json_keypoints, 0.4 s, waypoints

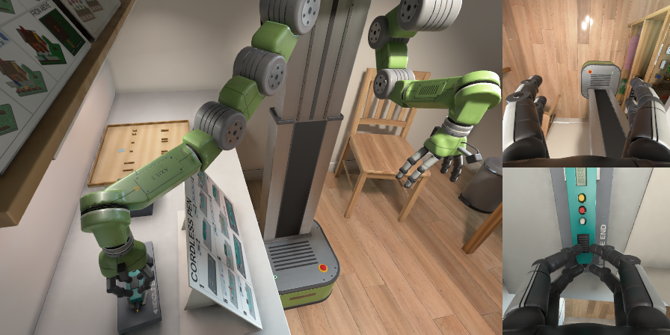R 425 -631 80, 1 0 -100, -13 99 0, 9, tips 18 -13 147, 18 13 146, -18 12 147, -18 -12 146. L 348 172 239, 0 0 -100, 0 -100 0, 126, tips 18 74 147, 18 -74 147, -18 -74 147, -18 74 147. Base. Camera 818 -469 734, -75 20 -63, 22 97 5
{"right": {"points": [424.1, -631.3, 200.3, 427.0, -645.7, 80.3, 423.0, -616.6, 80.3], "thumb": [17.9, -12.9, 147.0], "index": [18.4, 12.5, 146.3], "middle": [-18.4, 11.9, 146.6], "ring": [-18.4, -12.1, 146.5]}, "left": {"points": [348.5, 171.6, 359.1, 348.3, 98.6, 239.0, 348.3, 244.7, 239.1], "thumb": [18.4, 74.0, 146.6], "index": [18.4, -74.1, 146.5], "middle": [-18.4, -74.1, 146.5], "ring": [-18.4, 74.1, 146.5]}, "base": [0.0, 0.0, 0.000]}

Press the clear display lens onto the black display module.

{"right": {"points": [421.4, -633.6, 212.9, 424.1, -647.8, 92.9, 420.4, -618.7, 92.9], "thumb": [18.7, -12.6, 146.3], "index": [18.4, 12.7, 146.2], "middle": [-18.4, 12.1, 146.6], "ring": [-18.4, -13.1, 146.5]}, "left": {"points": [348.2, 171.6, 358.9, 348.1, 98.6, 238.9, 348.2, 244.7, 239.0]}, "base": [-0.1, 0.0, 0.000]}
